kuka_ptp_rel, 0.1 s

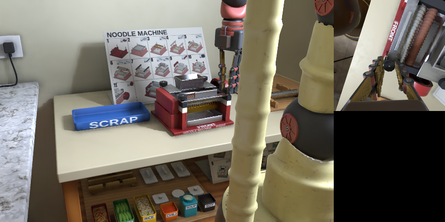R joints 8 -6 23 109 0 55 -125, 465 -58 132, -1 0 -100, 89 45 -1, 26. Torso joints 112. Camera -359 430 432, 87 -30 -38, -32 -95 0

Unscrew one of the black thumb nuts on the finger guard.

PTP_REL {A1 -0.22, A2 0.11, A3 0.00, A4 -0.14, A5 -0.44, A6 0.24, A7 -9.56}
GRIP(40.8)
